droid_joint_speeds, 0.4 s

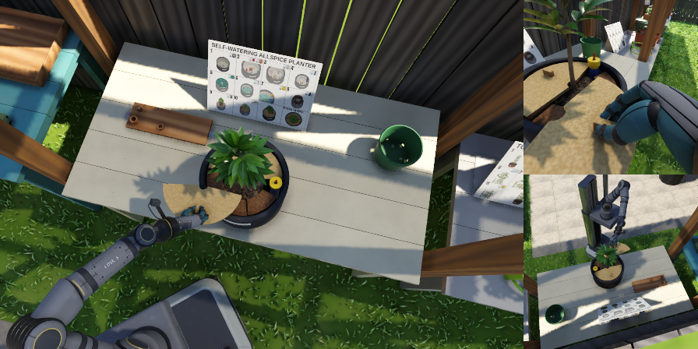R joints -38 33 -79 126 -23 18 132, 369 -331 263, 49 -34 -80, -61 -79 -5, 8, tips 13 29 104, 17 49 106, 4 50 105. Torso joints 576. Base. Camera 79 -406 1395, 25 -13 -96, -48 -88 0

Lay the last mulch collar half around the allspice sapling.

[0.43, 0.05, 0.01, 0.01, 0.08, -0.05, -0.06, 1.00, 0.000, 0.000, 0.000, 0.000, 0.000, 0.000, 0.000, 0.000, 0.000, 0.000, 0.000, 0.000, 0.000]
